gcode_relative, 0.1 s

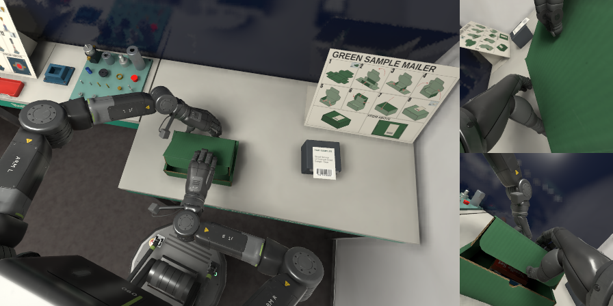R 434 -7 932, 61 16 -78, 75 19 63, 47, tips 15 16 124, 21 77 125, 4 78 125, -13 76 122, -27 76 109. L 558 59 845, 0 0 -100, -30 96 0, 96, tips 15 12 123, 21 -106 124, 4 -106 125, -13 -107 122, -28 -104 102. Base. Camera 249 -191 1715, 31 14 -94, 41 -91 0

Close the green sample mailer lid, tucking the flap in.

T1 G91 G1 X-0.2 Y0.2 Z-0.5 A-0.1 B-0.3 C0.0 S29.4
T1 M100 (ring) 0.0 -1.1 0.1
T1 M100 (little) 0.0 -1.1 0.0
